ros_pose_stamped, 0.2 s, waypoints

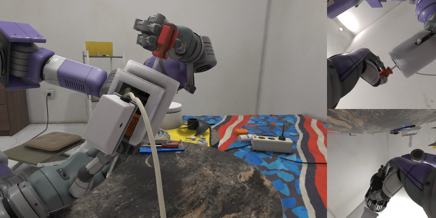R 701 108 241, 55 46 70, -41 88 -26, 75, tips 23 4 124, 21 95 125, 4 94 125, -13 93 122. L 730 173 398, 69 -72 2, 69 65 -32, 19, tips 16 -30 124, 24 -64 125, 6 -64 124, -10 -43 55. Camera 960 -124 375, -60 77 -23, 79 62 2
right_pose: {position: {x: 0.7014, y: 0.1084, z: 0.2410}, orientation: {x: -0.198, y: 0.335, z: 0.151, w: 0.909}}
right_gripper: {position: 0.0754}
right_thumb: {thumb_x: 0.0227, thumb_y: 0.0043, thumb_z: 0.1243}
right_index: {index_x: 0.0206, index_y: 0.0952, index_z: 0.1255}
right_middle: {middle_x: 0.0035, middle_y: 0.0944, middle_z: 0.1252}
right_ring: {ring_x: -0.0129, ring_y: 0.0932, ring_z: 0.1217}
left_pose: {position: {x: 0.7302, y: 0.1727, z: 0.3977}, orientation: {x: 0.167, y: 0.680, z: -0.384, w: 0.601}}
left_gripper: {position: 0.0191}
left_thumb: {thumb_x: 0.0160, thumb_y: -0.0297, thumb_z: 0.1239}
left_index: {index_x: 0.0236, index_y: -0.0638, index_z: 0.1251}
left_middle: {middle_x: 0.0060, middle_y: -0.0636, middle_z: 0.1245}
left_ring: {ring_x: -0.0101, ring_y: -0.0431, ring_z: 0.0553}

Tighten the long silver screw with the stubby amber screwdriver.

right_pose: {position: {x: 0.7026, y: 0.1088, z: 0.2421}, orientation: {x: -0.194, y: 0.336, z: 0.152, w: 0.909}}
right_gripper: {position: 0.0612}
right_thumb: {thumb_x: 0.0190, thumb_y: 0.0624, thumb_z: 0.1063}
right_index: {index_x: 0.0206, index_y: 0.0567, index_z: 0.1224}
right_middle: {middle_x: 0.0044, middle_y: 0.0751, middle_z: 0.1223}
right_ring: {ring_x: -0.0121, ring_y: 0.0840, ring_z: 0.1219}
left_pose: {position: {x: 0.7317, y: 0.1740, z: 0.4037}, orientation: {x: 0.167, y: 0.680, z: -0.385, w: 0.601}}
left_gripper: {position: 0.0042}
left_thumb: {thumb_x: 0.0204, thumb_y: -0.0458, thumb_z: 0.1187}
left_index: {index_x: 0.0223, index_y: -0.0543, index_z: 0.1221}
left_middle: {middle_x: 0.0061, middle_y: -0.0578, middle_z: 0.1228}
left_ring: {ring_x: -0.0101, ring_y: -0.0421, ring_z: 0.0561}
